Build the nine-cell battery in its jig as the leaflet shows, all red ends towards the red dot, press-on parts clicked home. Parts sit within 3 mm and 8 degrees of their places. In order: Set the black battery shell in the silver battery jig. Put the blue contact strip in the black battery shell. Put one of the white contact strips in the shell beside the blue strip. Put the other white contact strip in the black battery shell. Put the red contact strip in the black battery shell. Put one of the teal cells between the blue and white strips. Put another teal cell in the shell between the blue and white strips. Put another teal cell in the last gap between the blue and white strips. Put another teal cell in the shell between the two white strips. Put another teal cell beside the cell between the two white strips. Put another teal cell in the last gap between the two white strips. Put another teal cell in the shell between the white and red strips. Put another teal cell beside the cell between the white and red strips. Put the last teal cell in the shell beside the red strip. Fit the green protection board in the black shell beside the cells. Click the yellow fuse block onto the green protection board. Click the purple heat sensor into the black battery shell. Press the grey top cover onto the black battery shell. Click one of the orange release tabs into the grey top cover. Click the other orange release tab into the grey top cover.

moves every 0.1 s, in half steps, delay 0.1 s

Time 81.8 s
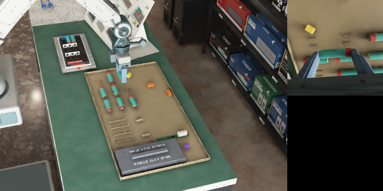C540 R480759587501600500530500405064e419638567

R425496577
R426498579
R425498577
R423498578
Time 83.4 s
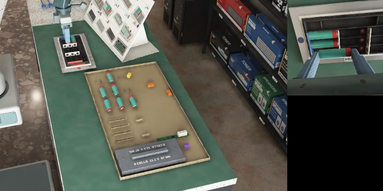C540 R418759651500600500530500405064e392636599

R492506512
hold
hold
R500500498500502500500
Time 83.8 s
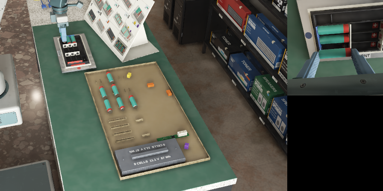C540 R416761654500600500530500405064e391637600

R500502498
R500506498
R500508500
R500510500
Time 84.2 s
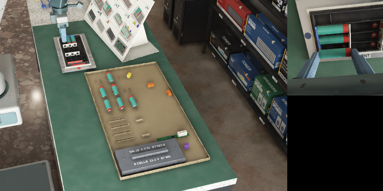C540 R416761654500600500529500404064e391637600

R500512500
R500512500
R500510500
R500510500
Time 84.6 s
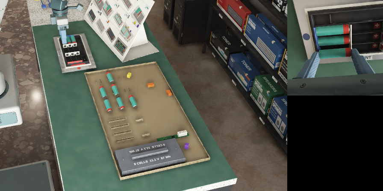C540 R416764654500600500529500404064e392638602

R502510498
R502508500
hold
R500502500
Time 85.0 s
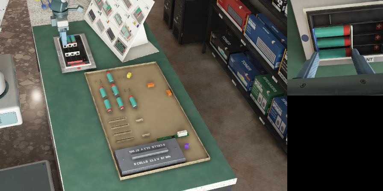C540 R417765654500600500529500404064e393639602

hold
R500502498500500500511
hold
hold
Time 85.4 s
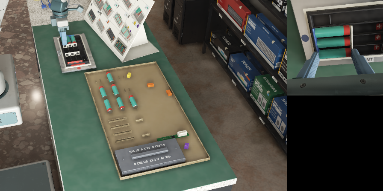C540 R416766653500600500529500404075e392639603

hold
R500498500
R503484495
R506468489
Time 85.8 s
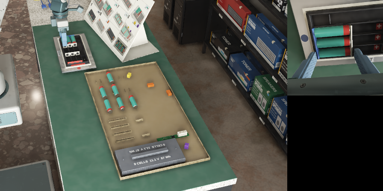C540 R417765653500600500529500404075e392639602

R521468461
R538480432
R550490411
R551496407
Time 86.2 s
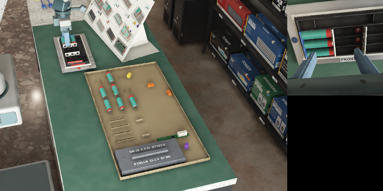C540 R422760643500600500529500404075e393635595

R551498405
R551500407
R551500405
R551500405
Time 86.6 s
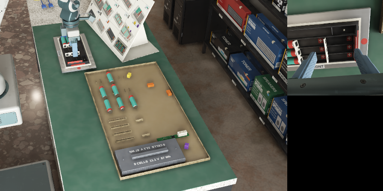C540 R434760621500600500529500404075e399630582

R551500405
R553500406
R553500406
R553500404
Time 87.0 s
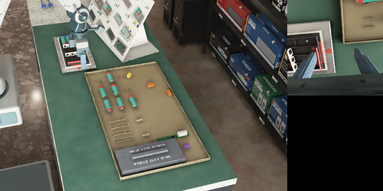C540 R444760603500600500529500404075e402629574

R551500405
R551500405
R551500407
R551500407
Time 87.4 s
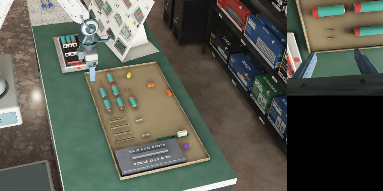C540 R455760583500600501529501404075e407629565

R551500405
R551500405
R551502407498500498500
R550506409
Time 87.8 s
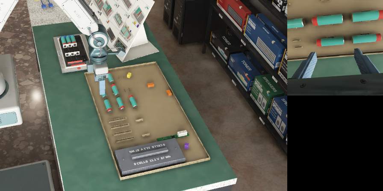C540 R465760563500600501529501404075e412631555

R539510427
R527516450
R514512475
hold
